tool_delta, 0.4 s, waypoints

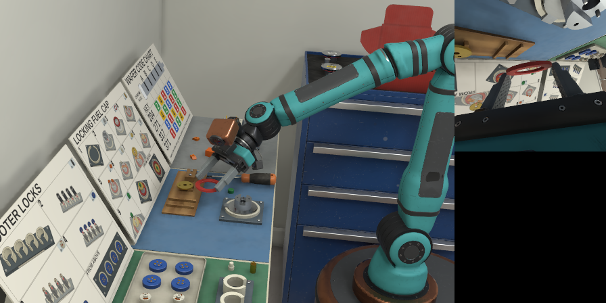R -5 744 1450, -61 59 -53, 65 0 -76, 69. Camera 1627, 2 41 91, 100 -5 0

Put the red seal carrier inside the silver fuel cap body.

R539563461519499514489
